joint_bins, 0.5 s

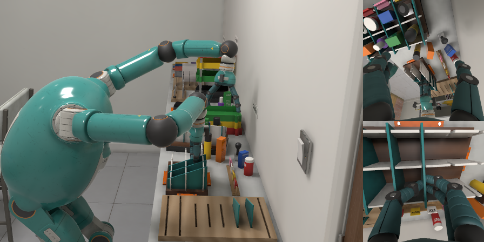R joints 114 58 -73 106 98 -85 -18, 488 -76 65, 1 11 -99, -3 99 11, 0, tips 0 -6 144, 12 9 146, -12 8 146. L joints 138 57 -95 64 -56 95 6, 598 166 203, -8 -16 -98, 86 -51 1, 126, tips 0 75 145, 12 -74 147, -12 -74 146. Torso joints 371. Base. Camera 437 -1617 754, 0 94 -33, 100 1 2

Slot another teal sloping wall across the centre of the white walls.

128 128 128 128 128 128 128 0 128 121 132 128 133 130 128 136 133 128 128 128 128 128 128 128 255 128 128 128 128 128 128 128 128 128 128 128 128 128
